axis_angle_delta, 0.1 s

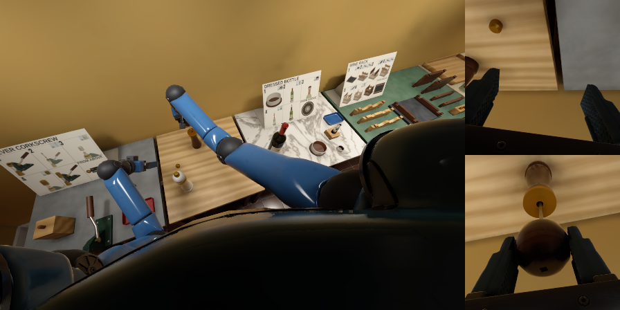R 679 73 256, 25 1 -97, -6 100 0, 56. L 523 330 178, 48 -13 -87, 26 97 0, 94. Base. Camera 92 -16 897, 45 -12 -88, -26 -97 0

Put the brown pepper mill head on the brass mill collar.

right position: 0.5 0.0 -1.4; rotation: 0.00 0.01 -1.00 1.5; gripper: 4.7
left position: 0.0 0.0 0.0
base: 0.0 0.0 0.0
